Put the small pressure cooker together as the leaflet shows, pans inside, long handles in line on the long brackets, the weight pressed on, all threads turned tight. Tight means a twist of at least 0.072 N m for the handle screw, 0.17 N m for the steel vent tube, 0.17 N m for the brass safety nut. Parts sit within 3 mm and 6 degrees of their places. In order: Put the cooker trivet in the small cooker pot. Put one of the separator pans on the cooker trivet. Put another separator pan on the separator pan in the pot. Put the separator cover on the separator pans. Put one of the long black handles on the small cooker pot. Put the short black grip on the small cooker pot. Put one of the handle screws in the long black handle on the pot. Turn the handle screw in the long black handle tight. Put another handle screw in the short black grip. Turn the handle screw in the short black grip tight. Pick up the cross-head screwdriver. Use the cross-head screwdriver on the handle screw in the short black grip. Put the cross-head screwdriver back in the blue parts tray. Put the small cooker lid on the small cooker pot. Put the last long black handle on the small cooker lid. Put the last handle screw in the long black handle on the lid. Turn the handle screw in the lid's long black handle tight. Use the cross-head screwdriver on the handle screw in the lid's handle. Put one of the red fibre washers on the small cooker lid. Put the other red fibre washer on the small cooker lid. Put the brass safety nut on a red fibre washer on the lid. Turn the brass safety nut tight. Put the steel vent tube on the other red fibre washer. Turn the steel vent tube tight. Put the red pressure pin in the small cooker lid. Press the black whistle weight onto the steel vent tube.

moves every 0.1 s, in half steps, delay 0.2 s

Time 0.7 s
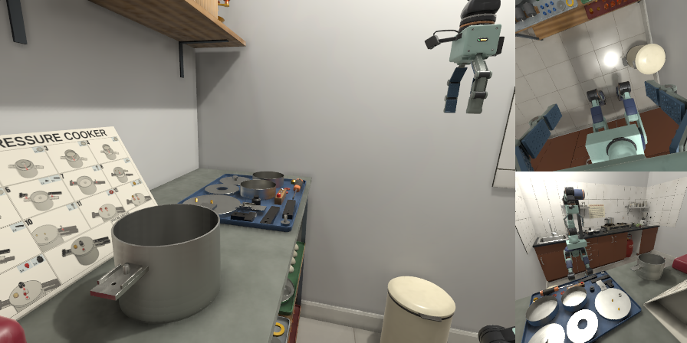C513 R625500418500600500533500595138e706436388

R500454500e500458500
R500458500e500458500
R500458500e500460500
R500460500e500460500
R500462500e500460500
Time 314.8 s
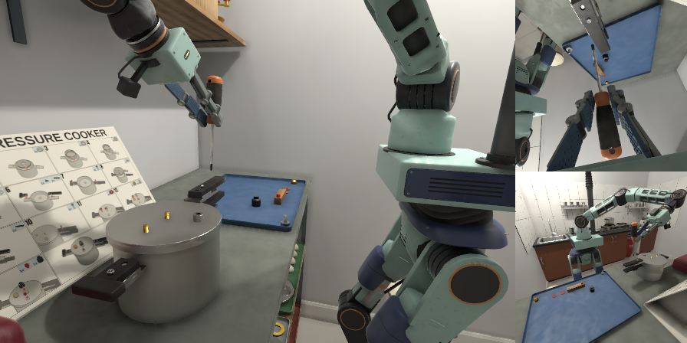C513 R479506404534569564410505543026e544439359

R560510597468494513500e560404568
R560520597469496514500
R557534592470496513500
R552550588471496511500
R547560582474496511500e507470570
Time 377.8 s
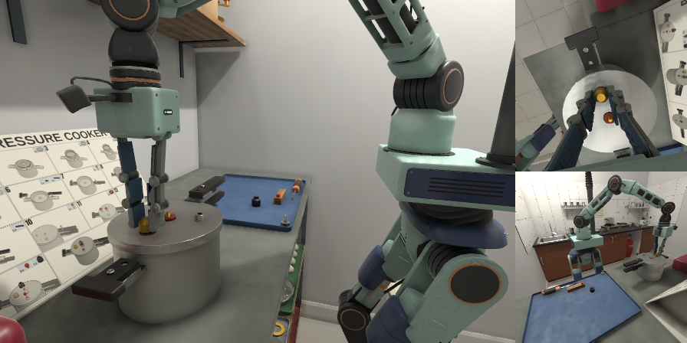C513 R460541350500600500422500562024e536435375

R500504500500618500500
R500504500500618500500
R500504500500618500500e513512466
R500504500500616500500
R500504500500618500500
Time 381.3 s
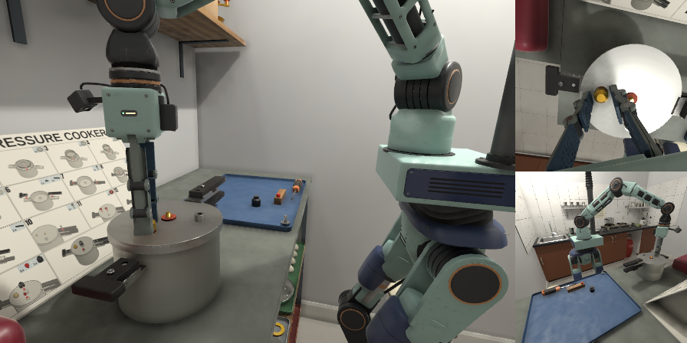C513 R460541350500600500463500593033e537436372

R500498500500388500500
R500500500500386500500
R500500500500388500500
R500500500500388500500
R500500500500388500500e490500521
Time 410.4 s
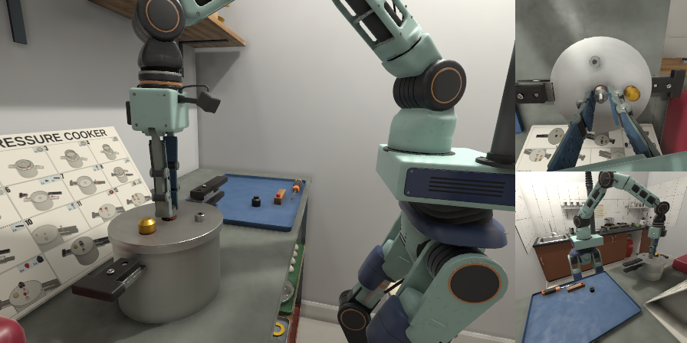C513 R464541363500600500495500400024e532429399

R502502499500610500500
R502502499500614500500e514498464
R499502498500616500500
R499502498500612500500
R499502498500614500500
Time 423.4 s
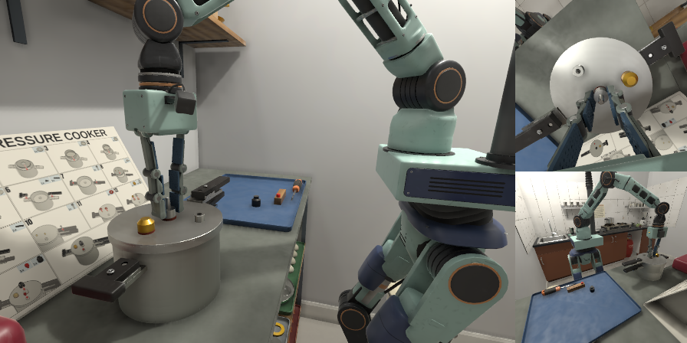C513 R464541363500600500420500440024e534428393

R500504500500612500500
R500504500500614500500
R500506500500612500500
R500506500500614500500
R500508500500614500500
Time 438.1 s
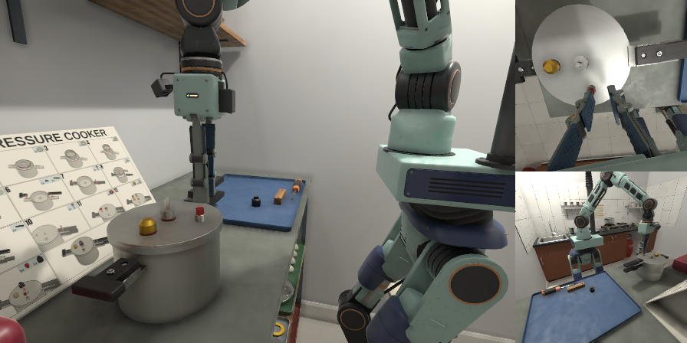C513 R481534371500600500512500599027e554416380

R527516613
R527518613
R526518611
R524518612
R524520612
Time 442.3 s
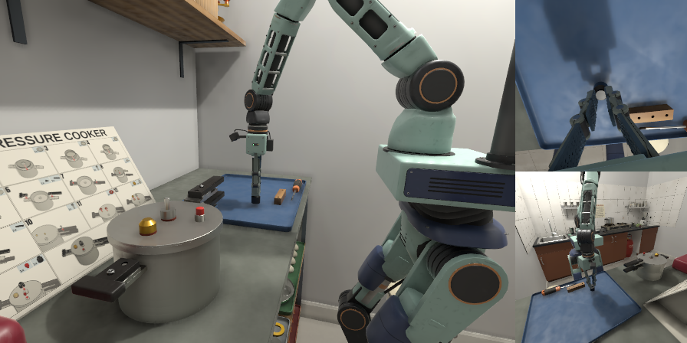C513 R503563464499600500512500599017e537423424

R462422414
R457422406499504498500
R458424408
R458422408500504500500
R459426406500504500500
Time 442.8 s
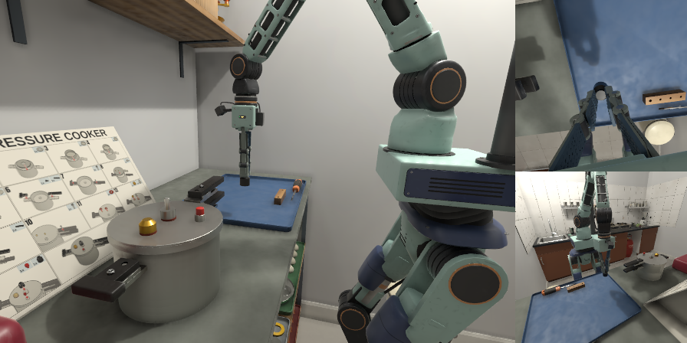C513 R492541441500600500515500599017e549413407

R454438398498504501500e521492456
R452454392498504501500
R450474386499504498500
R449486384499506498500
R447490381498506501500
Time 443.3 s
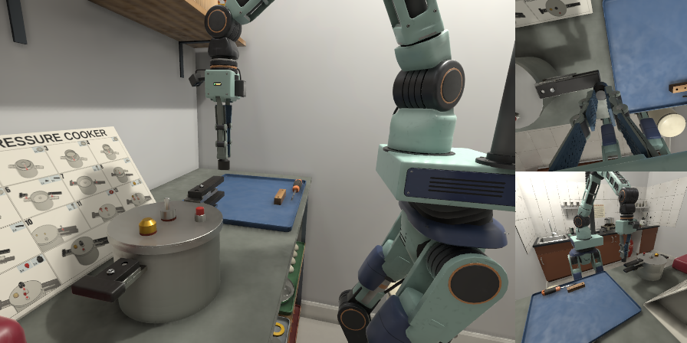C513 R480526413500600501520499598017e553412395

R449492384
R451492383498504501500
R451492383498506501500e475540449
R451492388e475544449
R457494399498502501500
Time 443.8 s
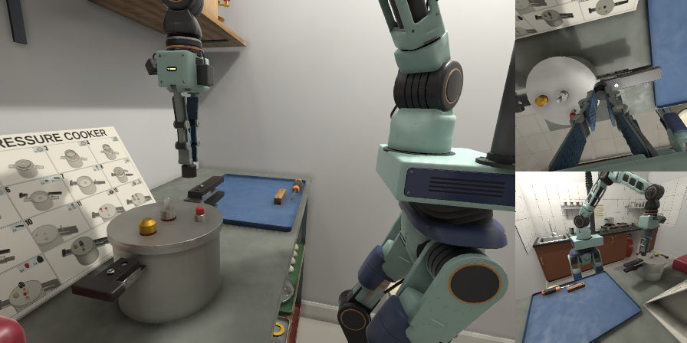C513 R465523381500600501525499597017e546421381

R469502431498504501500
R482512464
R494510487
R499504498
hold
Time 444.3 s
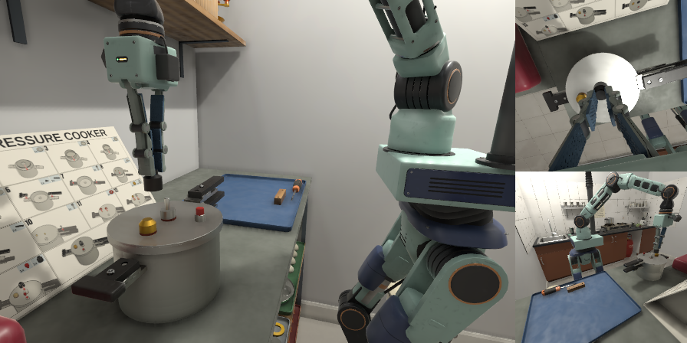C513 R458524364500600500527500596017e541429375

hold
R506502498
R512504496
R521506495
R525506495
R523506494
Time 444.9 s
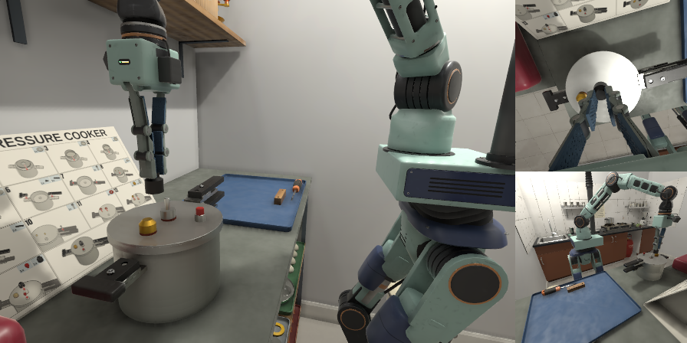C513 R460525364500600500527500596017e543428374

R517504496
R509502499
R503500498
hold
hold
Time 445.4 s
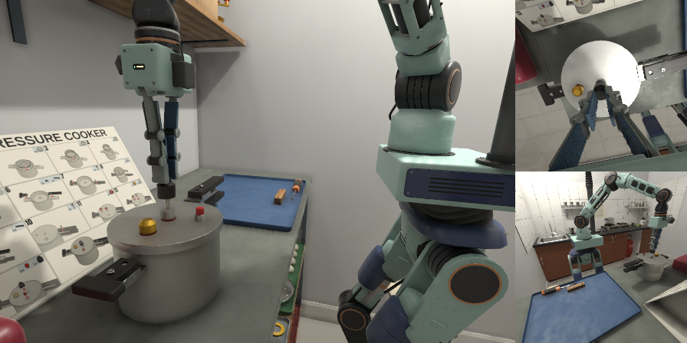C513 R464526363500600500527500596017e546426374

hold
R501500502
R501504502
R498508501
R498510501
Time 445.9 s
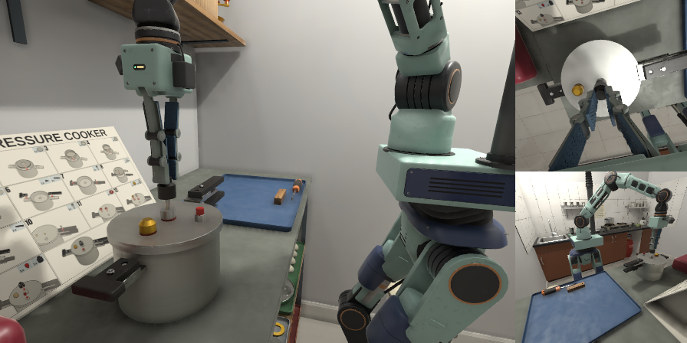C513 R465527363500600500527500596017e546426374

R500510500
R500510500
R500510500
R500510500
R501510502
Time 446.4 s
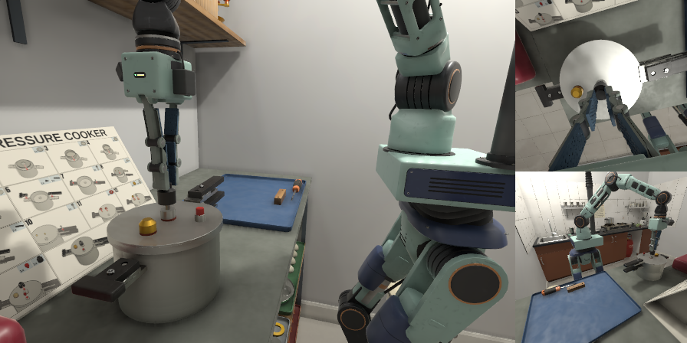C513 R464530363500600500527500596017e545427373

R501508502
R500508500
R500506500
hold
R500500500
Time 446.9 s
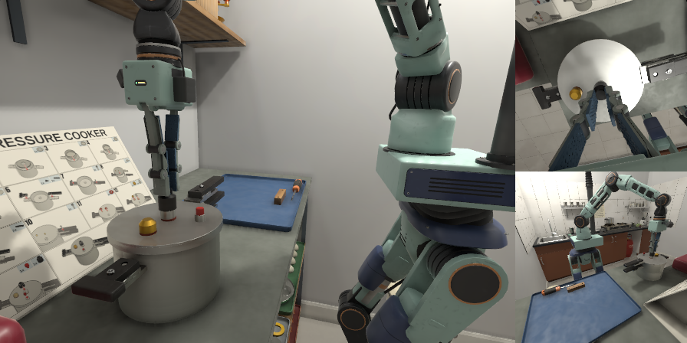C513 R464532363500600500527500596017e544427373

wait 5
R500504500
R500508500
R500512500
R500514500
R500518500
R500522500
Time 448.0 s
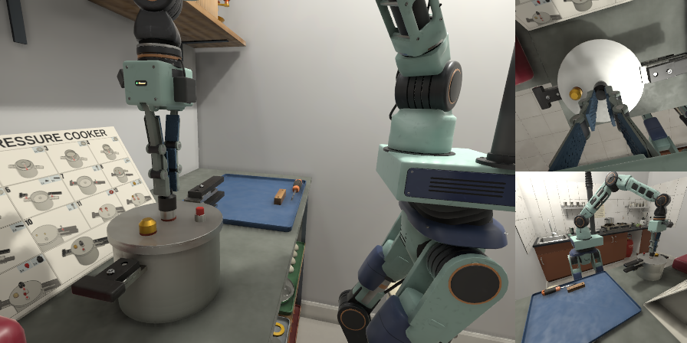C513 R464532363499600500527500596017e544427373

R500524500
hold
hold
hold
R501516502
R501512502
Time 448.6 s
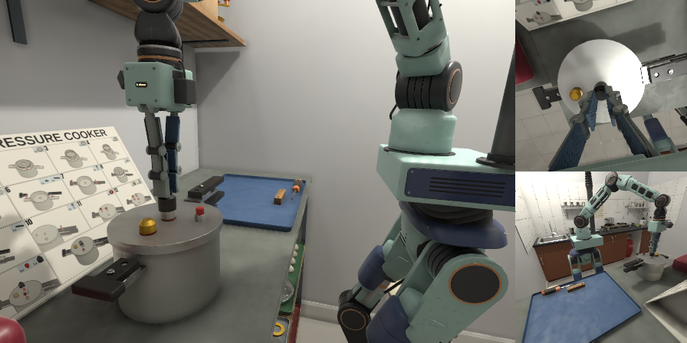C513 R464532363499600500526501596017e544428373

R500510500
R500508500502500499510
hold
hold
hold
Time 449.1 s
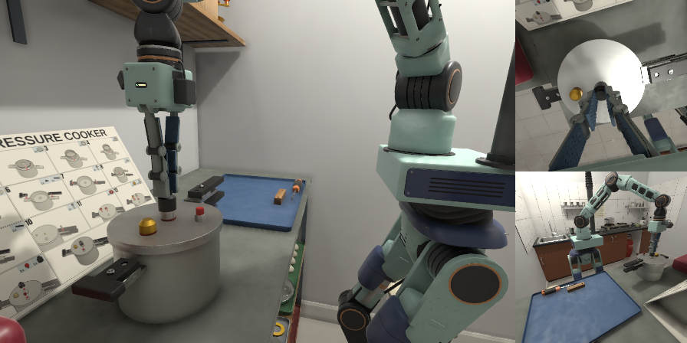C513 R464533363500600500526500596021e544428373

hold
hold
R500486500
R500472500
R500452500
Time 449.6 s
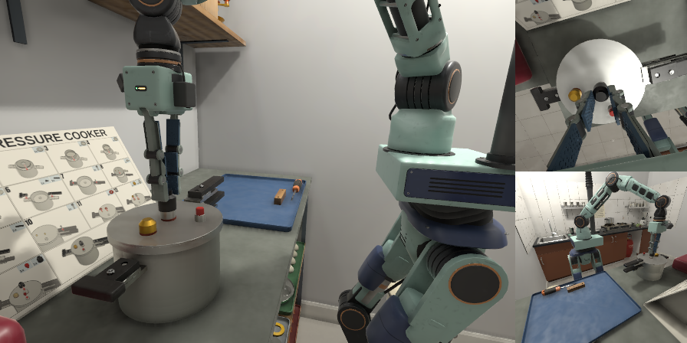C513 R464532363500600500527500596027e544427373

R504438502
R517428507
R532424512
R547426516
R555436520
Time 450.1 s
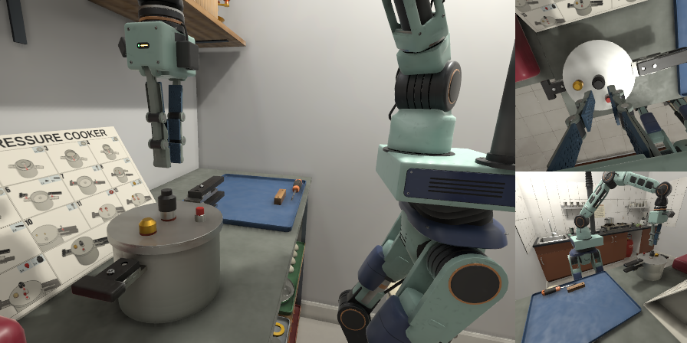C513 R468515364499600500527500596027e551420377

R544452518
R531468513
R516486506
R506494501
hold
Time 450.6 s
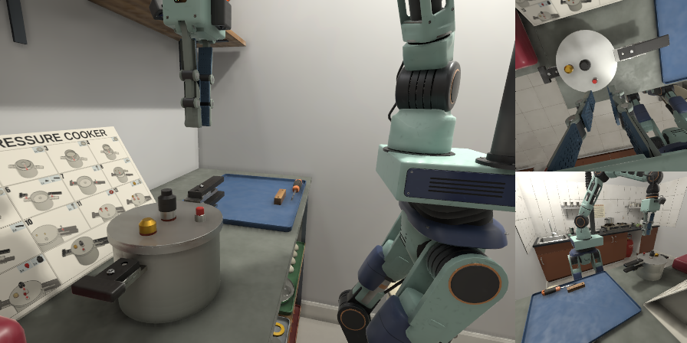C513 R478503368499600500526500596027e562411383

R500500500
hold
hold
hold
hold
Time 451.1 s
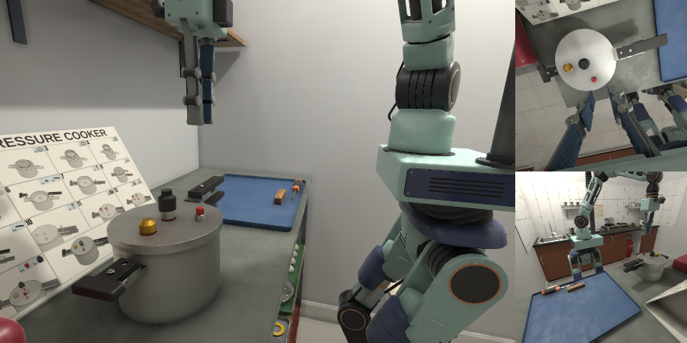C513 R479503368500600500526500596027e562411383

hold
hold
hold
hold
hold
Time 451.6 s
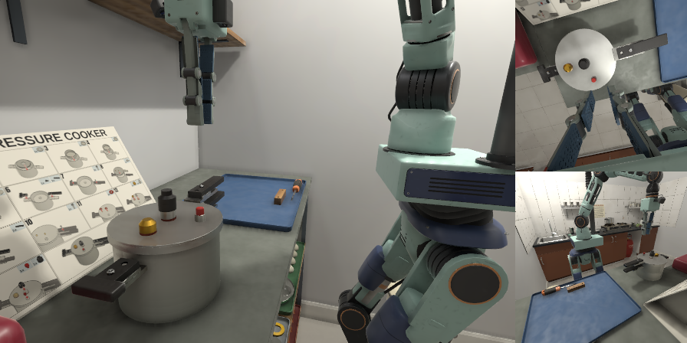C513 R479503368500600500526500596027e562411383

done
